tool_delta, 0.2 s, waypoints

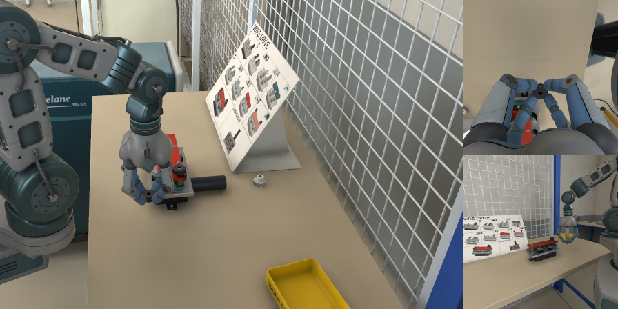R -141 676 875, 0 100 0, -82 0 57, 24, tips 0 -21 156, 21 0 157, 0 21 157, -22 0 157. Base. Camera 773, 3 54 84, 100 -6 0

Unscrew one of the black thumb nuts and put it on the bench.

R522484534500500517485t500511495i481502490m498480489r516502492
